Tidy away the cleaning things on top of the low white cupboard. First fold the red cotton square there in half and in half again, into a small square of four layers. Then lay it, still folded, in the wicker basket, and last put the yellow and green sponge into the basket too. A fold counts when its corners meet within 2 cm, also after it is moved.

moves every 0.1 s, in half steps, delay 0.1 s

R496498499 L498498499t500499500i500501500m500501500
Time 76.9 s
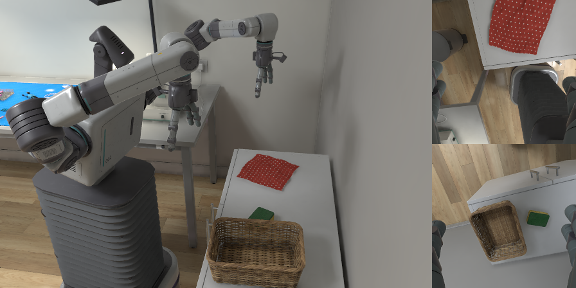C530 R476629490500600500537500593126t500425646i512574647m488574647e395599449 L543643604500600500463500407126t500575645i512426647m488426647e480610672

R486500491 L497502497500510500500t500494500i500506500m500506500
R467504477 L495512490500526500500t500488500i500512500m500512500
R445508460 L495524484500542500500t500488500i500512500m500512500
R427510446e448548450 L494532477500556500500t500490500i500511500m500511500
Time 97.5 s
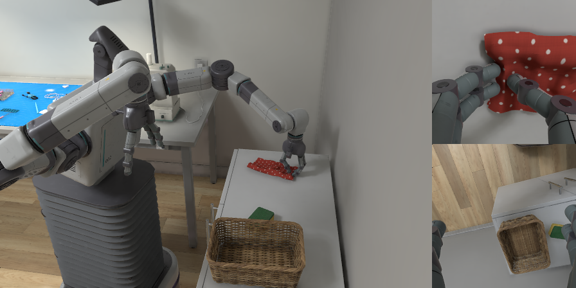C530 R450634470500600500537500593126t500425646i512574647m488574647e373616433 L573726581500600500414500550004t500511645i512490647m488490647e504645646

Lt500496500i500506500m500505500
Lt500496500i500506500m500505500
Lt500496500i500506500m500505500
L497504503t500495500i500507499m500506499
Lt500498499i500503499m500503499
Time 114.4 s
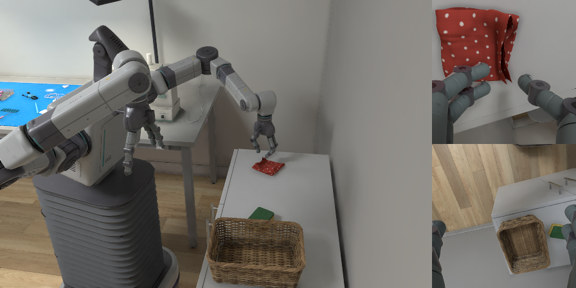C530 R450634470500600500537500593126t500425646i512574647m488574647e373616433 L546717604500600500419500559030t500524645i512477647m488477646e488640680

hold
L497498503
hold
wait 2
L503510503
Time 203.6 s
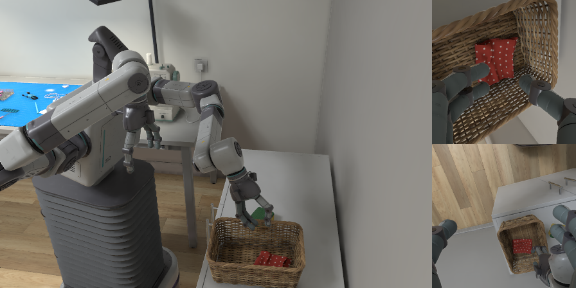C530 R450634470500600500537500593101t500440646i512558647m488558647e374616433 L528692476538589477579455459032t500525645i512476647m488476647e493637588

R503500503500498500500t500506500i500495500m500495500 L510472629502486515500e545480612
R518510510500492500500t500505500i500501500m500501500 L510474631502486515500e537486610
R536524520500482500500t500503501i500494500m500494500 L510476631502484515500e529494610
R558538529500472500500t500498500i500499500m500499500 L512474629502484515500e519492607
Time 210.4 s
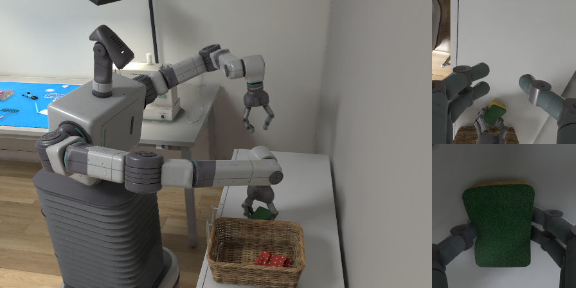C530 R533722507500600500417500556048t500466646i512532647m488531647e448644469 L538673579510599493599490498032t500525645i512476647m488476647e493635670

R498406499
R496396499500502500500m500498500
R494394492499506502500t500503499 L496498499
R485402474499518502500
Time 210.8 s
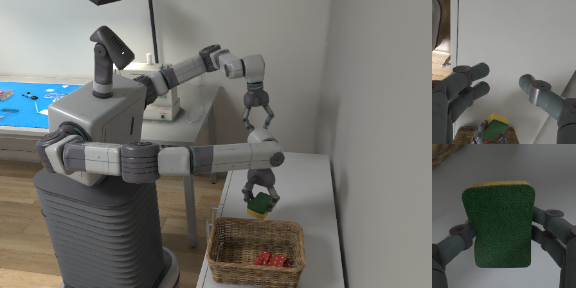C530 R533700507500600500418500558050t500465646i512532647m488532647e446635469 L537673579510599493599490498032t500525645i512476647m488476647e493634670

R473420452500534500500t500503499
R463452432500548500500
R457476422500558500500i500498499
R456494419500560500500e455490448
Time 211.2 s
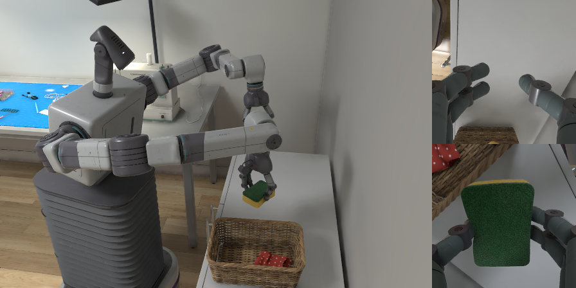C530 R527689497500600500436500577051t500465646i512532647m488532647e438629460 L537673579510599493599490498032t500525645i512476647m488476647e493634670

R456496419500560500500e454488452
R456498419500560500500
R455496421500560500500t500504499i500496499
R457496424499558502500t500505499m500497499
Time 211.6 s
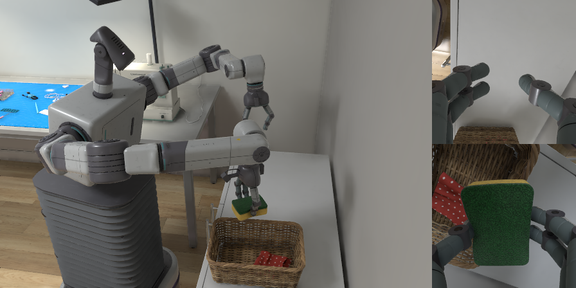C530 R519689480500600500475500597051t500465646i512533647m488532647e427626449 L537673579510599493599490498032t500525645i512476647m488476647e493635670

R458496426499556502500
R464498434500550500500i500496500m500496499
R472498449500538500500
R486498472500520500500t500505500
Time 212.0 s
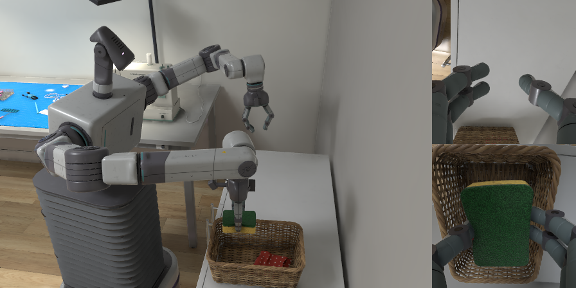C530 R511689464500600500516500599050t500465645i512532647m488532647e418626443 L537673578510599493599490498032t500525645i512476647m488476647e493635670

R494498492
hold
Rm500497500
Rt500503500i500497500
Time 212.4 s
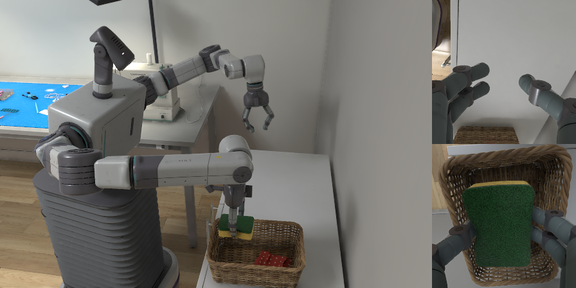C530 R510689463500600500518500598050t500466646i512532647m488532647e417626442 L537673578510599493599490498032t500525645i512476647m488476647e493635670

Rm500498500
R497496501t500503499
R497496503
Ri500497499
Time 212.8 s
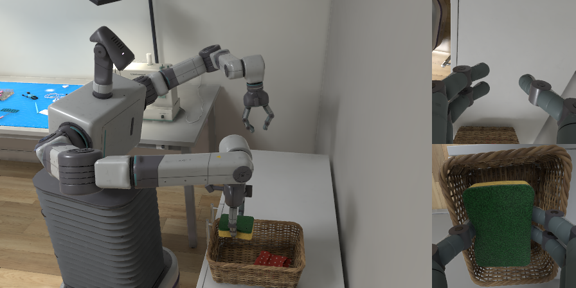C530 R510689463500600500518500598051t500465646i512533647m488532647e417626442 L537673578510599493599490498032t500525645i512476647m488476647e493635670

hold
hold
R498514499
R498532499t500505499m500497499
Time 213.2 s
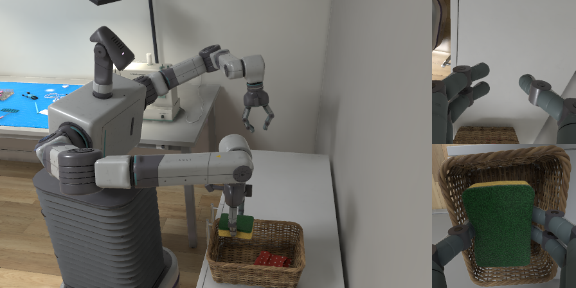C530 R510690463500600500518500598051t500465646i512533647m488532647e418627442 L537673578510599493599490498032t500525645i512476647m488476647e493635670

R497550501i500496499m500496499
R497558501
R497566501i500496500
R498568499
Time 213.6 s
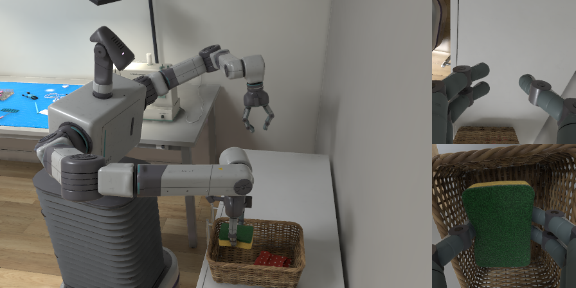C530 R510704463500600500518500598050t500465645i512532647m488532647e419632441 L537673578510599493599490498032t500525645i512476647m488476647e493635670

R497568501m500497500e516526503
R497566501t500504500e517522505
R497558501i500497500m500498500e515522505
R496552501e514528502
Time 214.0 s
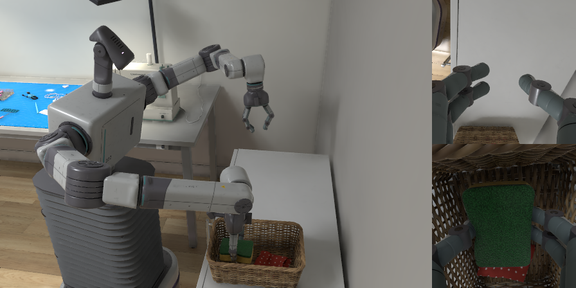C530 R510716463500600500518500598050t500465646i512532647m488532647e421636441 L537673578510599493599490498032t500525645i512476647m488476647e493634670

R498536499t500503500
R498524499i500497499
R497510501
hold
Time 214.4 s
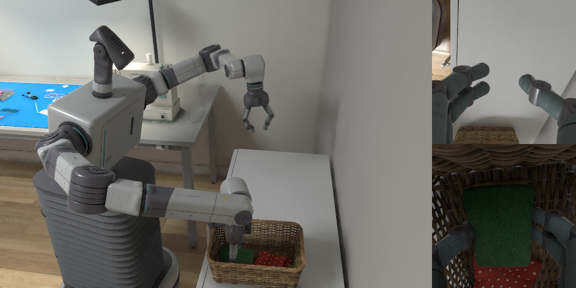C530 R510723463500600500518500598051t500464646i512533647m488532647e421639441 L537673578510599493599490498032t500525645i512476647m488476647e493634670

hold
Rt500502500i500499500m500499500
Rt500497500i500504500m500505500
Rt500492500i500510500m500510500
Rt500491499i500510499m500511499
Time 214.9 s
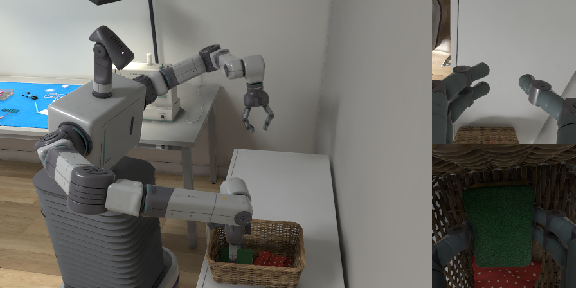C530 R510723463500600500518500598060t500460646i512537647m488537647e421639441 L537673578510599493599490498032t500525645i512476647m488476647e493634670

Rt500493499i500509499m500509499
Ri500505500m500505500
Rt500499500i500502500
hold
R498486499
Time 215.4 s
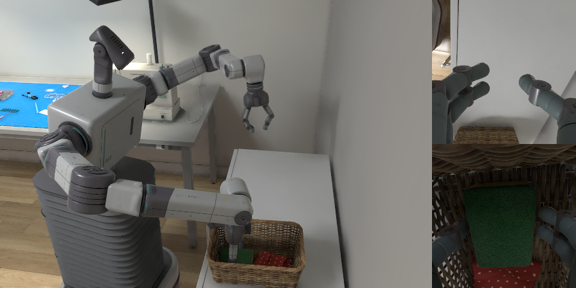C530 R510723463500600500518500598075t500454645i512545646m488545647e421639441 L537673578510599493599490498032t500525645i512476647m488476647e493634670

R498464499
R498436499
R497414501
R495400503
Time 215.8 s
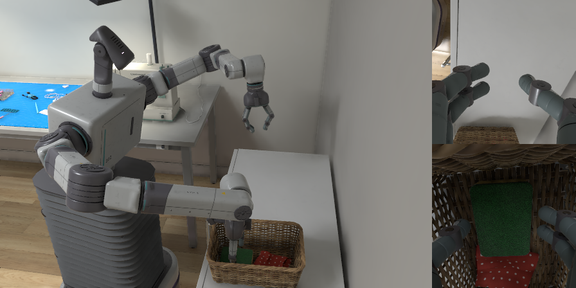C530 R510711463500600500518500598074t500454646i512545646m488545647e419635441 L537673578510599493599490498032t500525645i512476647m488476647e493634670

R493396502
R484396503
R474404504e481462500
R467420506
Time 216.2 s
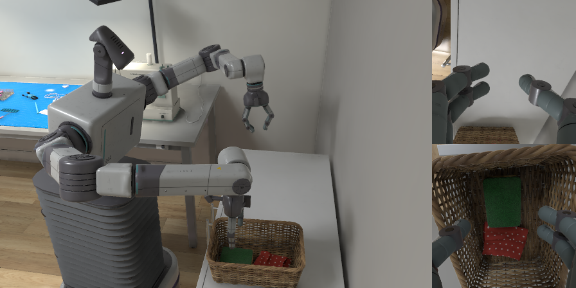C530 R508693464500600500518500598074t500454646i512545646m488545647e415627441 L537673579510599493599490498032t500525645i512476647m488476647e493634670

R469438507
R476468503
R489482501
hold
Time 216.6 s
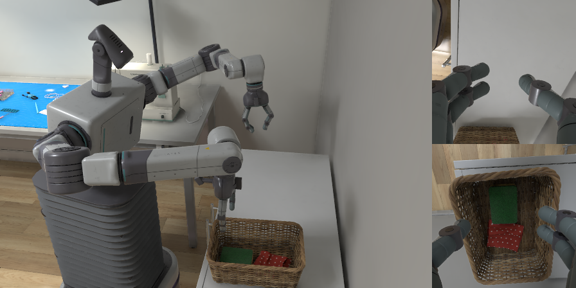C530 R503683465500600500518500598074t500454646i512545646m488545647e411624440 L537673578510599493599490498032t500525645i512476647m488476647e493634670

hold
hold
hold
hold
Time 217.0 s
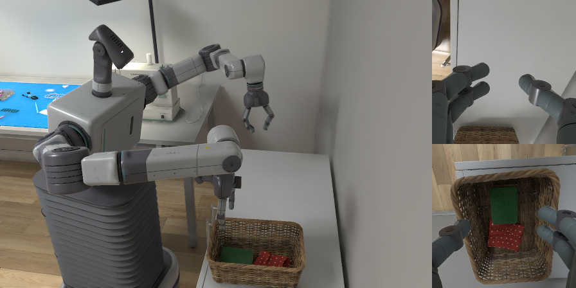C530 R503682465500600500518500598074t500454646i512545646m488545647e411623440 L537673578510599493599490498032t500525645i512476647m488476647e493634670

R497498501
hold
hold
hold
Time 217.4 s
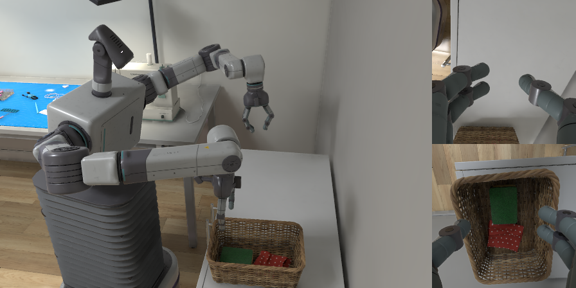C530 R503683465500600500518500598074t500454646i512545646m488545647e411623440 L537673578510599493599490498032t500525645i512476647m488476647e493634670

hold
hold
hold
hold
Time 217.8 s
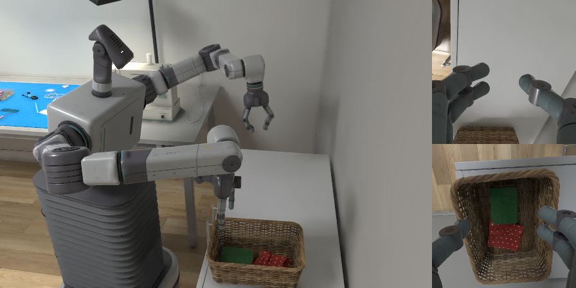C530 R503683465500600500518500598074t500454646i512545646m488545647e411623440 L537673578510599493599490498032t500525645i512476647m488476647e493634670

done
